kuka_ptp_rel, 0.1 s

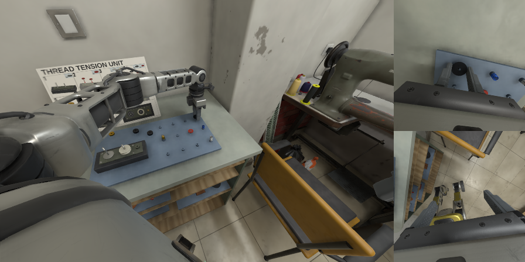R joints 131 57 -96 129 -54 98 -106, 282 -192 295, 0 0 -100, 0 -100 0, 110. L joints 78 35 -86 52 84 -82 -21, 578 310 35, 0 0 -100, -62 -78 0, 35. Torso joints 433. Base. Head 30 45. Camera 111 41 459, 61 35 -71, 50 -87 0

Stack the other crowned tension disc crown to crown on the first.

L: PTP_REL {A1 0.47, A2 0.61, A3 0.22, A4 1.08, A5 0.01, A6 -0.71, A7 0.43}
L: GRIP(22.8)
